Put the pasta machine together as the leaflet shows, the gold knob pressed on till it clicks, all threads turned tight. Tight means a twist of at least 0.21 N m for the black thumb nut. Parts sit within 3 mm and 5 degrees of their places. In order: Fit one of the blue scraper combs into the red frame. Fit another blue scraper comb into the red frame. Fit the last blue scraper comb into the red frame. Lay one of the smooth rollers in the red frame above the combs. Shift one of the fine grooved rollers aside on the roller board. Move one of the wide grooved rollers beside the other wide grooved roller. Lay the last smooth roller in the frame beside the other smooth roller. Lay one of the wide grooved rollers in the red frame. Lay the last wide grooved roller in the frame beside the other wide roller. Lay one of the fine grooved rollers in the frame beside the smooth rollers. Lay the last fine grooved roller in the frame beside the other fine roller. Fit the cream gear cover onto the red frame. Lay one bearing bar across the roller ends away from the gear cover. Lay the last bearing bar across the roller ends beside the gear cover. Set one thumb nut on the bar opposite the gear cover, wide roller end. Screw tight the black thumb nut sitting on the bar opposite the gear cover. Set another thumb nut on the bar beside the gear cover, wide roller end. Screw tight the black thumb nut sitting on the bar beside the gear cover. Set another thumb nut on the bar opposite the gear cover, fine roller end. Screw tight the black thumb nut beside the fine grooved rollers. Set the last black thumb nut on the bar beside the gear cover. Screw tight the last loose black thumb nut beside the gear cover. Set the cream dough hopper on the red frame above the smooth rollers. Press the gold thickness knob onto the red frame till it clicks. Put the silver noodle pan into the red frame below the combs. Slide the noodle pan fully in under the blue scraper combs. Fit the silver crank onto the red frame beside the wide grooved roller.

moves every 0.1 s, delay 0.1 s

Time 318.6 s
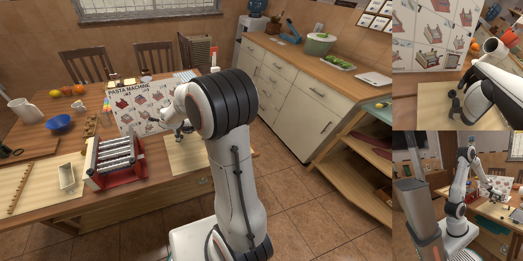C546 R484674408500600500536500593016t524540655i524593657m509562605r486557594l469555584e513540307 E482546

R496507502500495500500
R498510502500496500500
R499511500
R500510499
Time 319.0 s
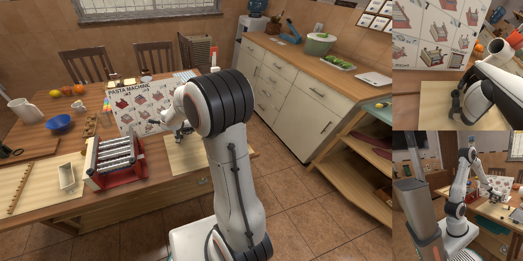C546 R483678409500600499531501595016t524540655i524593657m509562605r486557594l469555584e512542309 E482546

R501508499
R501505499
hold
hold
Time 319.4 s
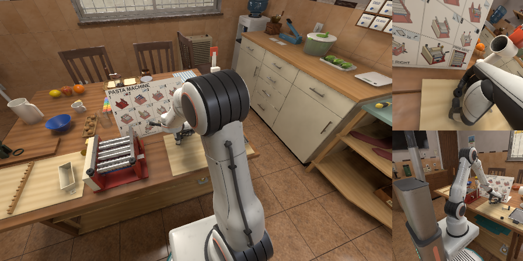C546 R483680409500600500531500595016t524540655i524593656m509562605r486557594l469555584e511543311 E482546

Rt500503500i500497500
Rt500505500i501495500
hold
Rt500503500i500495501
Rt500499499i500499500
